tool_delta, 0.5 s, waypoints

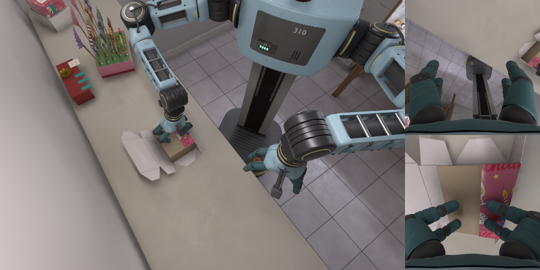R -130 763 363, -15 98 -10, 81 18 56, 38, tips 19 -27 112, 19 27 112, -19 27 112, -19 -27 112. L 172 561 159, 0 100 0, -90 0 44, 112, tips 19 66 131, 19 -66 131, -19 -66 131, -19 66 131. Base. Camera 1680, -2 90 43, 100 2 0

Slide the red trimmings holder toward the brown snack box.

R500485472500500500499t500500500i500500500m500500500r500500500 L500500500 B500500500
